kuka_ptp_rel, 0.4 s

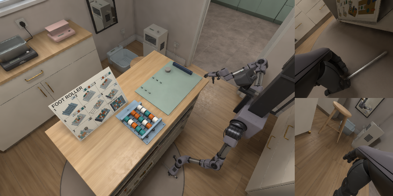R joints -30 114 127 40 -34 81, 487 -387 454, 0 0 -100, 100 0 0, 96, tips 15 -12 123, 26 105 124, 5 106 125, -16 106 122, -40 102 103. L joints -14 27 65 -13 -51 99, 259 603 33, -1 0 -100, -12 -99 0, 19, tips 14 -30 124, 22 -64 126, 5 -64 125, -11 -40 66, -27 -37 59. Torso joints 34. Base. Camera 228 1024 1837, 38 -44 -81, -76 -65 0

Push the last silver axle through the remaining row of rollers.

R: PTP_REL {A1 0.03, A2 0.01, A3 -0.07, A4 0.09, A5 0.04, A6 -0.10}
L: PTP_REL {A1 0.15, A2 -0.19, A3 -0.30, A4 -0.24, A5 0.17, A6 0.08}
L: GRIP(18.8)
